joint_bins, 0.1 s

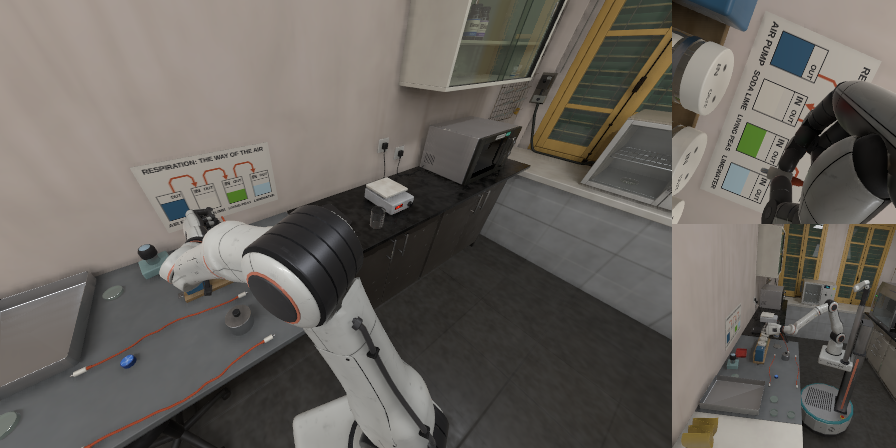R joints -41 22 105 82 -54 -114, 724 293 239, 74 -61 -27, 64 77 3, 0, tips 26 51 154, 26 79 157, 9 64 88, -14 62 79, -31 60 71. Torso joints 499. Base. Camera 24 131 719, 75 -25 -62, -31 -95 0

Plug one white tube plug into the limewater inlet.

131 129 127 127 138 126 1 128 128 128 128 128 128 128 128 128 128 128 128 128 128 128 128 128 128 128
